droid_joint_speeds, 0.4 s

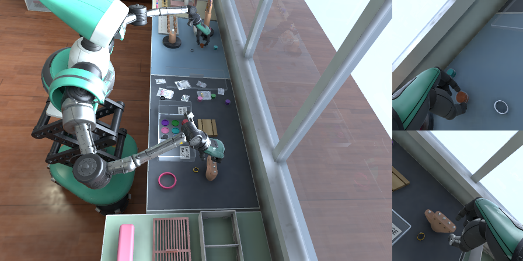R joints 78 72 -49 101 78 -71 11, 582 -337 926, 0 1 -100, 97 26 0, 20, tips 15 22 124, 15 71 125, 6 43 74, -10 40 66, -22 39 60. L joints 69 67 -48 47 98 -58 -42, 587 613 788, 1 0 -100, -99 17 -1, 15, tips 15 -24 125, 15 -66 126, 6 -43 74, -10 -40 66, -21 -39 59. Torso joints 153. Base. Camera 401 -926 1827, 11 62 -78, 99 0 14

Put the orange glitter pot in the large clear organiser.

[0.00, 0.00, 0.00, 0.00, 0.00, 0.00, 0.00, 0.79, 0.000, 0.000, 0.000, 0.000, 0.000, 0.000, 0.000, 0.000, 0.000, 0.000, 0.000, 0.000, 0.000, 0.000, 0.000, 0.00, 0.07, 0.00, 0.14, -0.02, -0.03, 0.10, 1.00, 0.003, -0.021, -0.006, 0.002, 0.014, -0.006, 0.000, 0.000, -0.007, 0.000, 0.000, -0.008, -0.001, 0.000, -0.007, 0.000, 0.000, 0.000, 0.000]
